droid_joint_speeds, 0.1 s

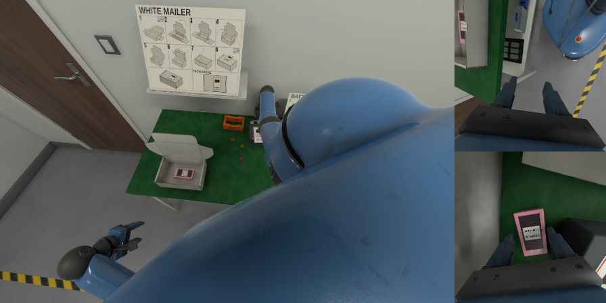R joints 47 45 38 0 -84 -114, 485 -651 30, 0 0 -100, -92 39 0, 67. L joints 20 -17 133 25 -111 34, 339 219 97, 19 -35 -92, -66 65 -38, 54. Torso joints 671. Base. Camera 82 -43 800, 39 -32 -86, -63 -77 0

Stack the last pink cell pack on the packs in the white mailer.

[-0.01, -0.07, 0.14, 0.00, -0.06, 0.05, 0.28, 0.01, 0.00, 0.00, 0.00, 0.00, -0.01, 0.43, 0.000, 0.000, 0.000, 0.00]
